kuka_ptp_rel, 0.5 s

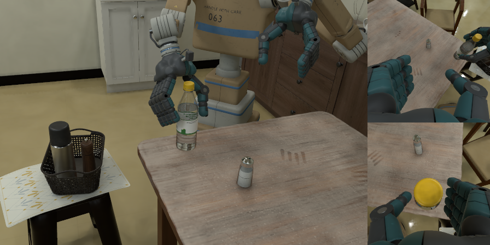R joints 75 -5 41 27 -76 59, 765 129 877, 33 46 -82, 83 -56 1, 92, tips 0 -60 180, 43 57 183, 14 57 183, -14 57 183, -43 57 183. L joints 40 60 120 56 -101 125, 596 359 1033, 65 -1 -76, -1 -100 0, 89, tips 0 59 180, 43 -56 184, 14 -56 184, -14 -56 184, -43 -56 184. Torso joints 390. Camera 1611 525 1369, -79 -37 -49, -45 89 4

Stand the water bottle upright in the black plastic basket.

R: GRIP(51.8)
R: SET_thumb({thumb_x 0.0, thumb_y 17.6, thumb_z 0.1})
R: SET_index({index_x 0.0, index_y -19.3, index_z 0.1})
R: SET_middle({middle_x 0.0, middle_y -19.3, middle_z 0.1})
R: SET_ring({ring_x 0.0, ring_y -19.3, ring_z 0.1})
R: SET_little({little_x 0.0, little_y -19.3, little_z 0.1})
L: GRIP(89.7)
